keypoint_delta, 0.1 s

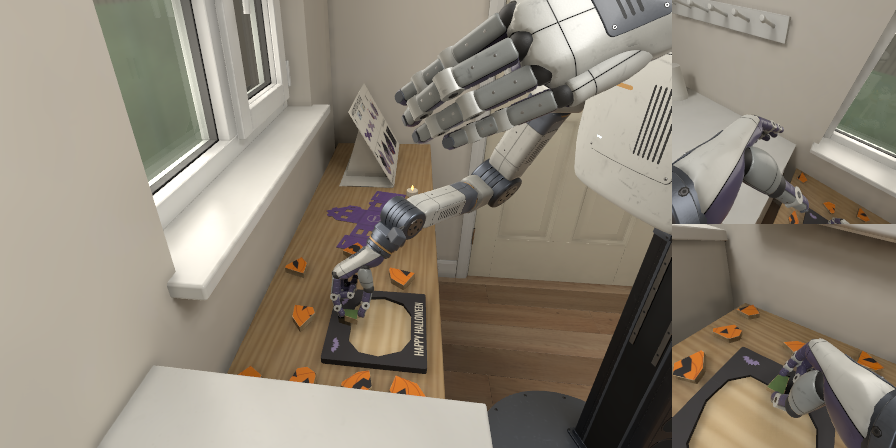R 1 596 650, -5 91 -42, -100 -2 7, 14, tips 14 25 125, 15 65 125, 7 44 70, -10 41 62, -22 39 56. L 102 86 352, -48 65 60, 82 8 57, 96, tips 15 12 123, 21 -106 124, 4 -106 125, -13 -107 122, -28 -104 102. Base. Camera 1355, -2 51 86, 100 5 0

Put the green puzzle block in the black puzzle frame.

R500507500486500501514500499t501504499i500496499m500500501r500500500l500500500 L500500500 B500500500
